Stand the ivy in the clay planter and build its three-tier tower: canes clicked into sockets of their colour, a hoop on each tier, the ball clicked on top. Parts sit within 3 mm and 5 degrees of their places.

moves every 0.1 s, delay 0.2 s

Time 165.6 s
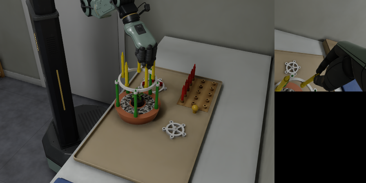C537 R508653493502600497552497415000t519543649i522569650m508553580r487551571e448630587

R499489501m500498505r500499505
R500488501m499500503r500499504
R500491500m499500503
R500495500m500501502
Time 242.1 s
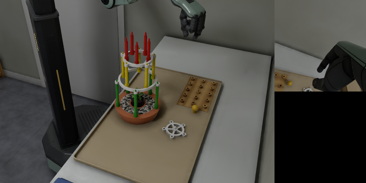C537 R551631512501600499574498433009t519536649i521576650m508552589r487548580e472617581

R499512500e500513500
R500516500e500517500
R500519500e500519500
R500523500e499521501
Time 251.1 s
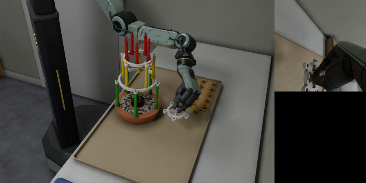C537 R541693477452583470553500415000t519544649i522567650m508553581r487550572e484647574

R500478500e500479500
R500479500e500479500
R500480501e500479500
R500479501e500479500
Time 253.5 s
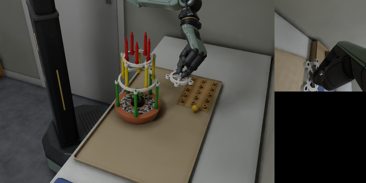C537 R541650477452582470554500416000t520544649i522568651m508553582r487550572e484605575

R494447504500496500500
R490450508500496500500t501505498i501494498m500500499
R482462515499496500500t501506498i501493498m500500498r500501499
R475473521499496500500t501507497i501492497m500500497r500501498
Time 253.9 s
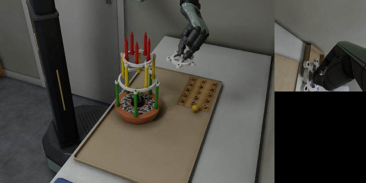C537 R540629477455583466558498419000t520544649i522568651m508553582r487550572e483605574

R470483526500497500500t501508497i501492497m500500497r500501497
R465491529500497500500t501509497i501491497m500501497r500501497
R462497531500497501500m500501497
R459499532500497501500
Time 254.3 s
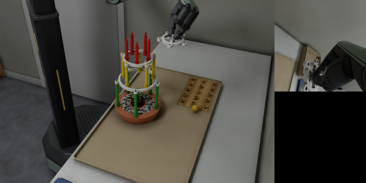C537 R530616486459583462563496423000t520544648i522567650m508553579r487551570e477612578

R459501533500497501500r500500499
R459505533500497501500
R465510528500497500500
R476516519500498500500
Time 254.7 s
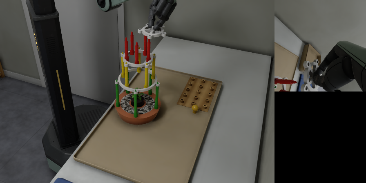C537 R512615500461582458568495427000t520544648i522567650m508554576r486551568e465624588

R487516510501499501500
R496510503501499501500t501508498i501493497
R500503500t501505499i501495499
Rt501504499i501496499m500499502r500499502
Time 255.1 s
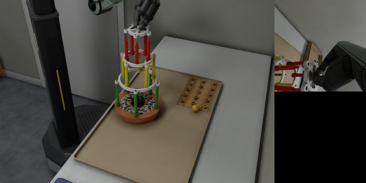C537 R501620509464582456571494430000t520544648i522567650m508554576r487551568e454632596

Rm500499504r500499503
R500500501500499500500r500499504
R499501501500496500500t500504499m500500503
R499502500500494499500
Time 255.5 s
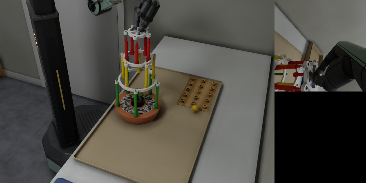C537 R501621509463582456571495430000t520544648i522567651m508553578r487550569e454632597

R499502500500494499500
R499501500500495499500
hold
hold
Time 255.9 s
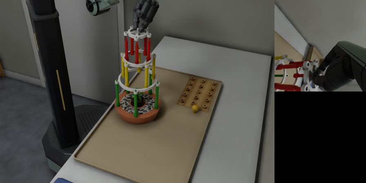C537 R501622509467582454576494436000t520543648i522567651m508553581r487550572e452633598

R500503500499500499500
R499505500498500499500
R499506500
R500505500
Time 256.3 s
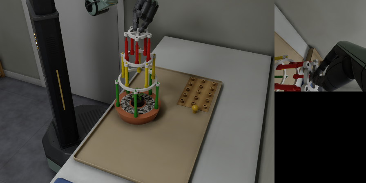C537 R501622509470582452578493438000t520543648i522567651m508553581r487550572e450634598

R500506500
R500507500
R500508500
R500508500
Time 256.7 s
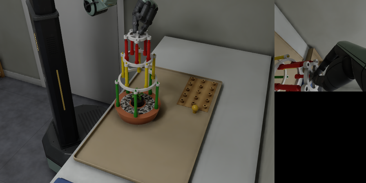C537 R501625508470582451578492438000t520543648i522567651m508553581r487550572e449634600

R500505500
Rt501506499r500500501
Ri500495498r500499500
Rt502507498i501494498m500500499r500500499
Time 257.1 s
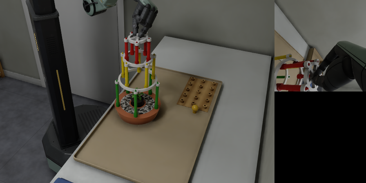C537 R501627509470582451578491438000t520543649i522567650m508553581r487550572e448635601

Rt502509498i501493498m500500497r500501497
R500498500t502509497i502492497
R500494500t502510497i502491497m500501497r500501497
R500491499t501508498i501492498m500501497
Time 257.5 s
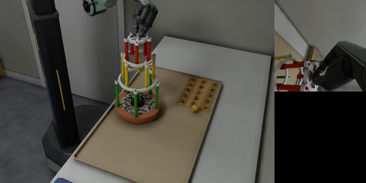C537 R501627509470582451578491438000t520544649i522567650m508553580r487550571e448635602

R500490500t500504499i500495499m500500499r500500499
R500490501t501503499i500496499m500499502r500499502
R500490501m500499504r500499503
R500489500r500499503
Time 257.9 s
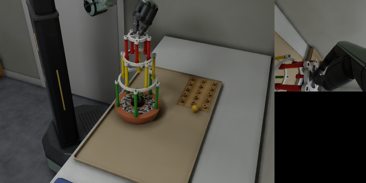C537 R501624508470582451578492438000t520544649i522567651m508554576r487551568e449634600

R500490500499500500500t501505498i500495498m500500502
R500494500t501506498
Rt501507498i501494498m500500499r500501499
Rt501507498i501493497m500500498r500501498
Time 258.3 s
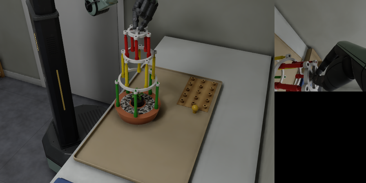C537 R501620509470582451578491438000t520543649i522567651m508553580r487550571e451633598

Rt501508498i501492497m500501497r500501498
Rt501509497i501491497m500501497r500501498
Rt501509498r500501498
Rm500500498
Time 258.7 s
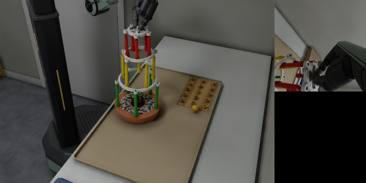C537 R501620509470582451578491438000t520544648i522567650m508553579r487551570e451633598

hold
R500500500501500501500
R501500500502499502500
R501500499502499502500
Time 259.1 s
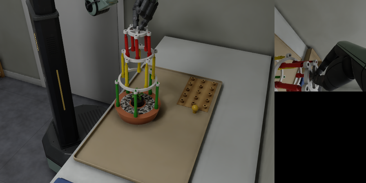C537 R501620509470582451578491438000t520544649i522567650m508554576r487552568e451633598

R501500499502499502500
R501500500502499502500
R501500500501499502500
R501500500501499502500
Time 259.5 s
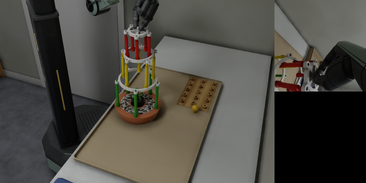C537 R501620508468582453579496439000t520544649i522567650m508554576r487552568e453632596

hold
hold
hold
R499499501
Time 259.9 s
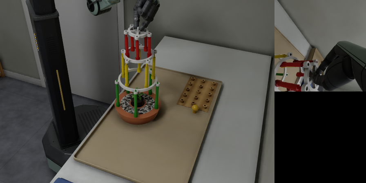C537 R501620508466582454580499440000t520544649i522567650m508554576r487552568e454632595

R498499501500501500500
hold
R499499501500501500500
hold
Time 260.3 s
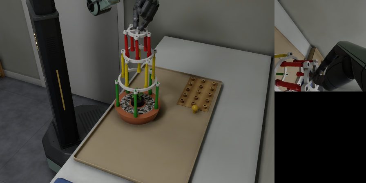C537 R501620508466582454579499439000t520544649i522567650m508554576r487552568e454632595

R499500500
hold
hold
hold
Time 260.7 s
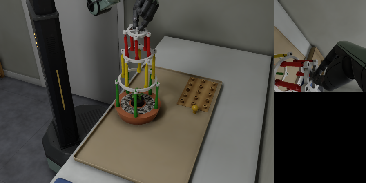C537 R500620508465582454579499438000t520544649i522567650m508554576r487552568e453632595

hold
hold
hold
hold
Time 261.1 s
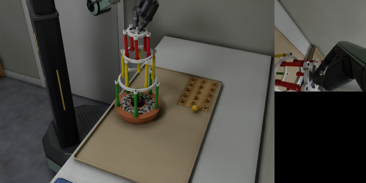C537 R500620508465582454579499438000t520544649i522567650m508554576r487552568e453632595

hold
hold
hold
hold
